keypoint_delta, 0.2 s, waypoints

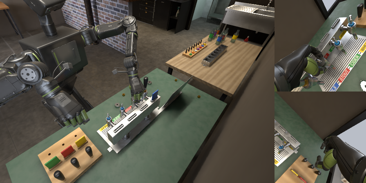R -211 453 309, 1 100 0, 86 -1 -51, 15, tips 17 26 106, 17 68 108, 6 43 74, -10 41 66, -22 39 59. L 3 620 591, 0 100 0, -40 0 91, 37, tips 16 -19 125, 23 -71 126, 6 -70 125, -10 -43 56, -22 -42 51. Base. Camera 1590, 2 69 73, 100 -3 0

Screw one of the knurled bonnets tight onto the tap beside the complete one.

R500500500496500503504500498t501500501i500500500m500500499r500500500l500500500 L501499499509500513493500490t499505500i500494500m500494500r500500501l500500500 B500500500
